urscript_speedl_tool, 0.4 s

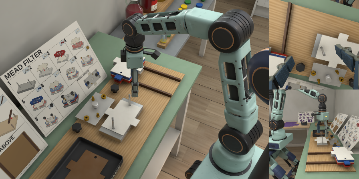R 3 879 867, 0 100 -1, 4 -1 -100, 110. Base. Camera 1824, 0 73 69, 100 -1 0

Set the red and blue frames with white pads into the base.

speedl(in_tool([0.003, -0.231, 0.000, 0.00, 0.00, -1.01]), a=5)
rq_move(41)
set_base([0.000, 0.000, 0.000])
